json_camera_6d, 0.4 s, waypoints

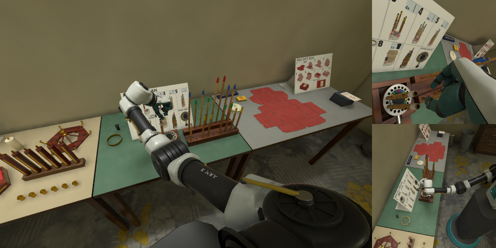R -113 -45 787, 21 75 62, 44 -64 63, 9, tips 15 30 124, 15 64 126, 6 43 74, -10 39 65, -22 39 59. Base. Head -32 44. Camera 762, 0 -72 -70
{"arm": {"position": [-0.113, -0.045, 0.787], "rotation": [-0.872, -0.147, 0.466, 0.443, -0.642, 0.626], "gripper": 0.009, "thumb": [0.015, 0.030, 0.124], "index": [0.015, 0.064, 0.126], "middle": [0.006, 0.043, 0.074], "ring": [-0.010, 0.039, 0.065], "little": [-0.022, 0.039, 0.059]}, "base": [0.000, 0.000, 0.000], "head": [-0.558, 0.770]}

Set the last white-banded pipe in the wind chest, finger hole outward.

{"arm": {"position": [-0.034, -0.035, 0.795], "rotation": [-0.995, 0.054, 0.086, 0.023, -0.704, 0.710], "gripper": 0.009, "thumb": [0.015, 0.030, 0.124], "index": [0.014, 0.064, 0.125], "middle": [0.006, 0.044, 0.074], "ring": [-0.010, 0.040, 0.066], "little": [-0.022, 0.040, 0.059]}, "base": [0.000, 0.000, 0.000], "head": [-0.558, 0.769]}
